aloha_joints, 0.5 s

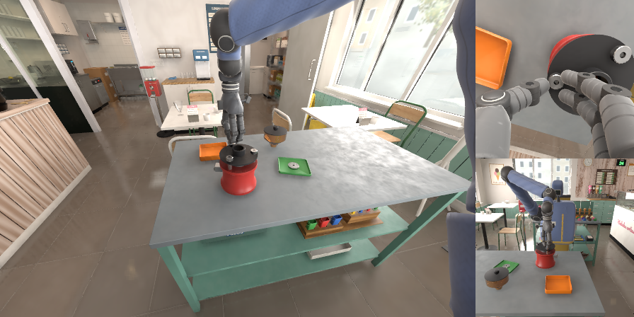R joints 139 19 -126 104 -62 40 -32, 725 -60 1038, 0 1 -100, -93 -38 -1, 14, tips 0 -19 177, 15 18 179, -15 17 178. Torso joints 502. Camera 144 -15 1336, 82 -10 -57, -12 -99 0
[2.432, 0.338, -2.203, 1.822, -1.082, 0.697, -0.557, 0.09, 0.000, -0.019, 0.177, 0.015, 0.018, 0.179, -0.015, 0.017, 0.178, 0.502]

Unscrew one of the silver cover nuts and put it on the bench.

[2.355, 0.378, -2.086, 1.806, -1.225, 0.648, 0.376, 0.09, 0.000, -0.019, 0.177, 0.015, 0.018, 0.179, -0.015, 0.017, 0.178, 0.502]
